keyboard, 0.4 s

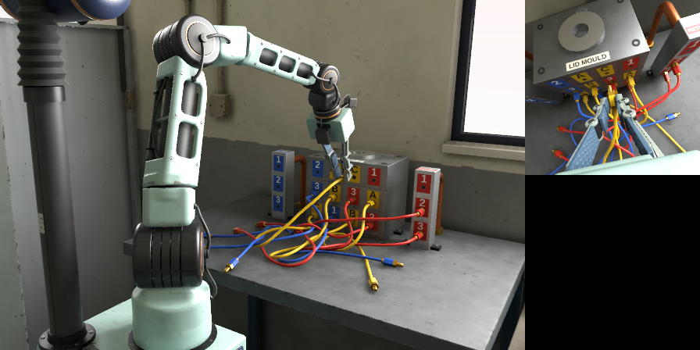R 204 282 1245, 27 87 41, 82 1 -57, 17. Base. Camera 474, 0 23 97, 100 0 0

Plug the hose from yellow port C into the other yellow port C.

> d12 f3 w18 x17
